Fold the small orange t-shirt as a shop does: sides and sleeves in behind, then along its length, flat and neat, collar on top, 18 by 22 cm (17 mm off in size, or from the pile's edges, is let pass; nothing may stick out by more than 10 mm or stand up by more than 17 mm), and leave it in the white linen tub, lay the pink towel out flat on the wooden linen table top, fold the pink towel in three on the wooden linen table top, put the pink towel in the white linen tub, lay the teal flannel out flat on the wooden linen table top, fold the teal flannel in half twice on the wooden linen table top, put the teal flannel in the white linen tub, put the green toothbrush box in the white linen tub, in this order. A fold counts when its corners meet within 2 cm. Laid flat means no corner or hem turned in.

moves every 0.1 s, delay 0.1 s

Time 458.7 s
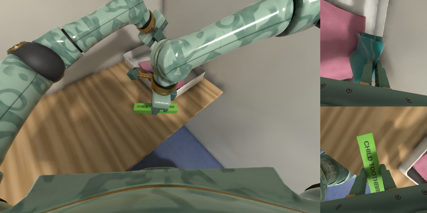C560 R496589302479598500500500600031e575510308 L507572380550576542565436540008e430540306

hold
L500499499
hold
hold
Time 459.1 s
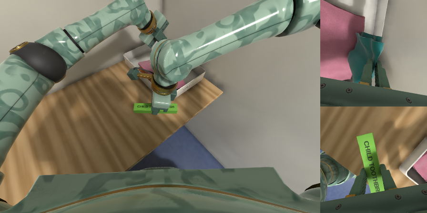C560 R496589302479598500500500600031e575510308 L508572380549576542565435541008e431541306

hold
L501498500499499500500
hold
hold
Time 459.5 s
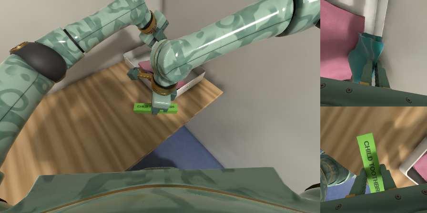C560 R496589302479598500500500600031e575510308 L508572381549576542565436541008e431540306

hold
hold
hold
hold
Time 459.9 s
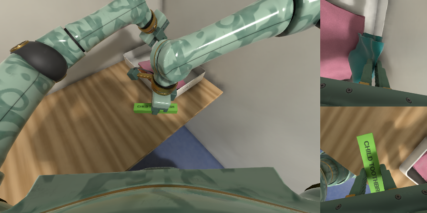C560 R496589302479598500500500600031e575510308 L508572381549576542565436541008e431540306

hold
hold
hold
hold
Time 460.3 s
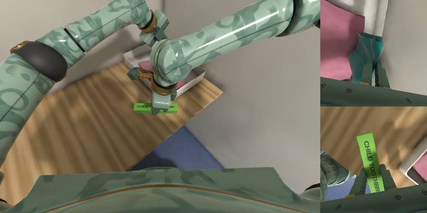C560 R496589302479598500500500600031e575510308 L508572381549576542565436541008e431540306

hold
hold
hold
hold
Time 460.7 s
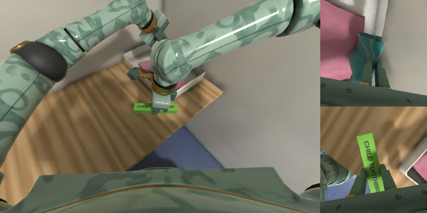C560 R496589302479598500500500600031e575510308 L508572381549576542565436541008e431540306

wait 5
L503501501
L506503503501500499500
L507504504
L507503504
L507503504500499499500
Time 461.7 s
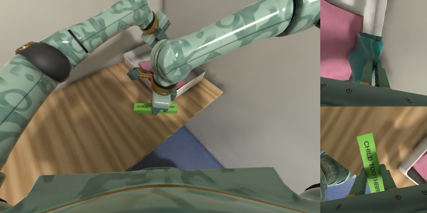C560 R496589302479598500500500600031e575510308 L510573382550576542564435541008e434541306

L507505504
L506506503501500498500
L505506503
L503506502
